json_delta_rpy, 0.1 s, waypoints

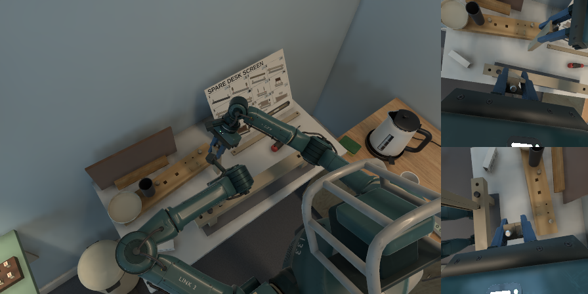R 561 10 238, -5 50 -87, 99 10 0, 27. L 428 77 305, 43 -1 -90, -2 -100 0, 27. Base. Camera 87 309 1220, 42 -29 -86, -57 -82 0

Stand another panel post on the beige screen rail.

{"right": {"position": {"x": -0.2, "y": 0.0, "z": 0.1}, "rotation": {"roll": 0.3, "pitch": 0.0, "yaw": -0.2}, "grip": 0.01}, "left": {"position": {"x": 0.0, "y": -0.2, "z": -8.8}, "rotation": {"roll": 0.2, "pitch": 0.5, "yaw": 0.5}, "grip": 0.01}, "base": {"forward": -0.2, "left": -0.6, "turn_left": 0.0}}
